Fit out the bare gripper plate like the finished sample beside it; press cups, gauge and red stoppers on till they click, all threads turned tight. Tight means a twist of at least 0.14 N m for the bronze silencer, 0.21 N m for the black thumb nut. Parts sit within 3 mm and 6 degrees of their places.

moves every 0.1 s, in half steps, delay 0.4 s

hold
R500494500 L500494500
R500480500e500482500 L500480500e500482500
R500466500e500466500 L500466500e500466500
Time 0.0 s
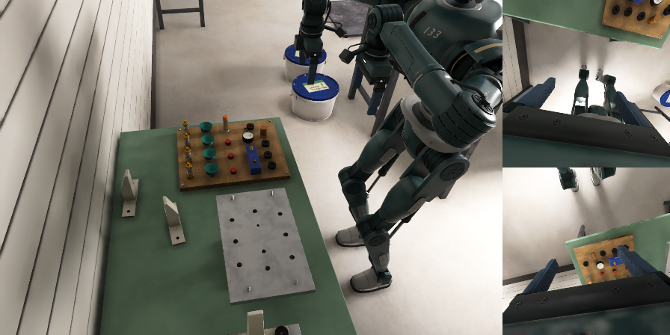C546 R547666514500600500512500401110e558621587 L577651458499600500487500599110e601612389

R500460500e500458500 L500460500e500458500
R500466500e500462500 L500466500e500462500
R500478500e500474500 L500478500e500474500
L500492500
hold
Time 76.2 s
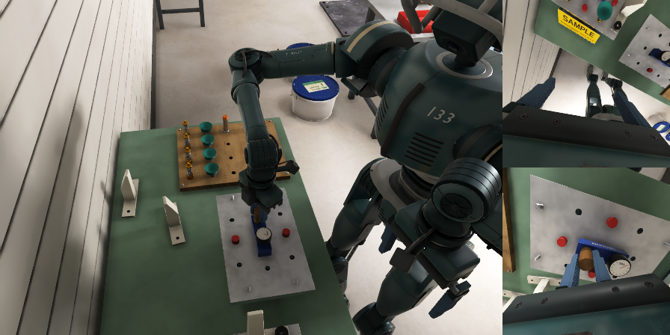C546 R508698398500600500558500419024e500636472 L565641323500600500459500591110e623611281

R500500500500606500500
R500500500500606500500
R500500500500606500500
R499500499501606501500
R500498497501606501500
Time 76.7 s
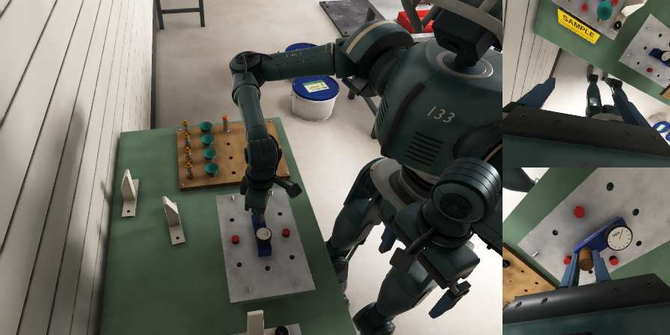C546 R508698398501600500456500410024e501639472 L565641323500600500459500591110e623611281

R500500500500606500500
R500500500500606500500
R500500500500606500500
R499500499501604501500e501508499
R499498499501606501500
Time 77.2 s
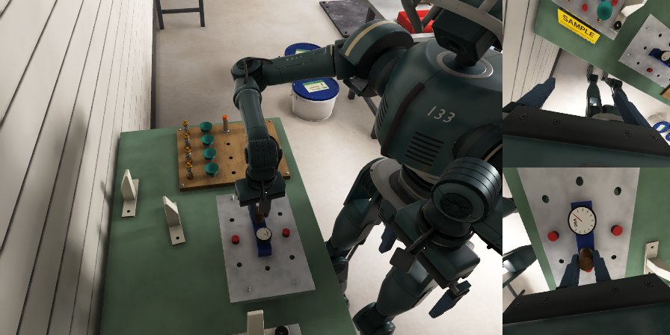C546 R508698398501600501401501489024e503643472 L565641323500600500459500591110e623611281

R499498499500606500500
R500500500500606500500
R500500500499606501500
R500498500501604501500
R499498499500604500500
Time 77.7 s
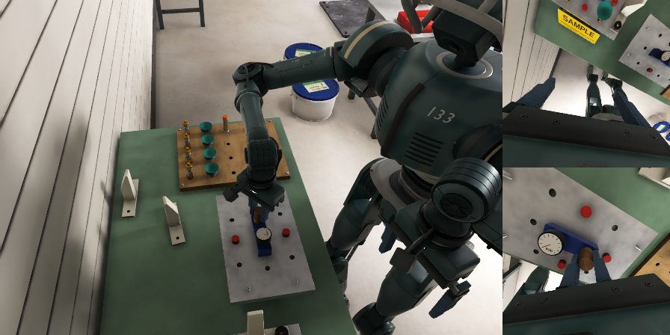C546 R508698398501600501432500573024e503646472 L565641323500600500459500591110e623611281

R499498499500606500500
R500498500500606500500
R500498500500606500500
R501498499499598501500
R500498497499562501500
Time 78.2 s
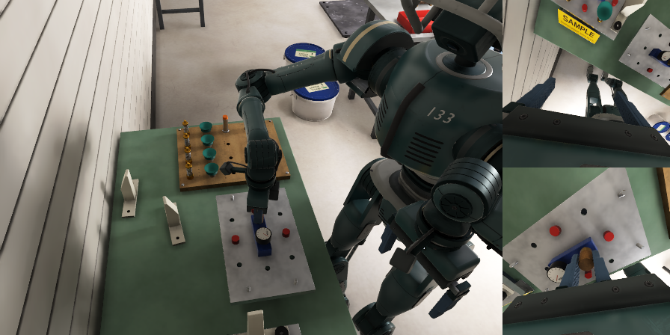C546 R508699398501600500525499597024e505652472 L565641323500600500459500591110e623611281

R500498500500522500500
hold
hold
hold
hold
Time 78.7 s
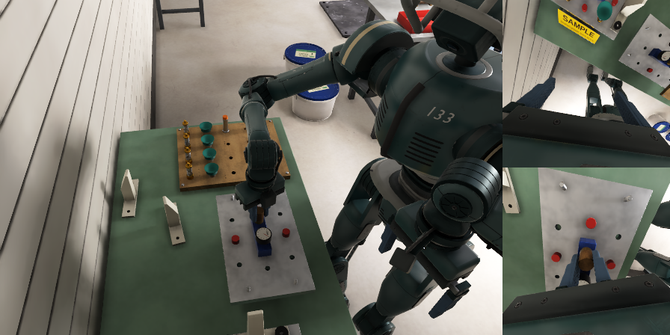C546 R508699398501600501586499551024e508657471 L565641323500600500459500591110e623611281

R500496500
hold
hold
hold
R500496500500500500510
R500496500500500500509
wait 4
R500502500500476500500
R500502500499432499500
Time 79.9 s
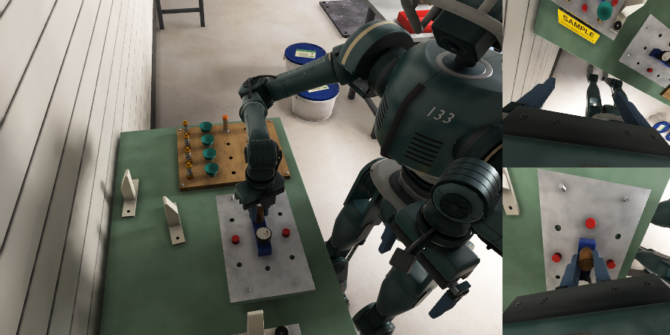C546 R508698398501600501586499551024e508657471 L565641323500600500459500591110e623611281

R500500500499404499500
R500500500500396500500
R501500501500394500500
R500500500499394501500
R500500500500394500500
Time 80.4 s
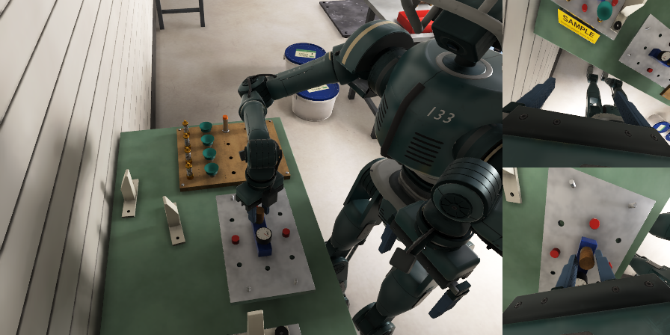C546 R508698398501600501564499577033e506654471 L565641323500600500459500591110e623611281

R500500500500394500500
R500500500500394500500
R500500500500394500500
R500500500500394500500
R500500500500394500500
